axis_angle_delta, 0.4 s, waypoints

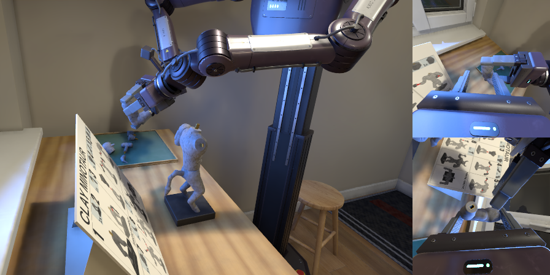R 522 -257 239, 90 13 -42, 42 7 91, 83. L 538 -214 271, 6 -82 -57, -95 -22 22, 52. Base. Camera 1006 368 474, -76 -55 -36, -61 79 8

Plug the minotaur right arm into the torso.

right position: 1.8 1.7 1.4; rotation: 0.74 -0.45 0.50 6.2; gripper: 7.3
left position: 0.0 0.0 0.0
base: 0.0 0.0 0.0
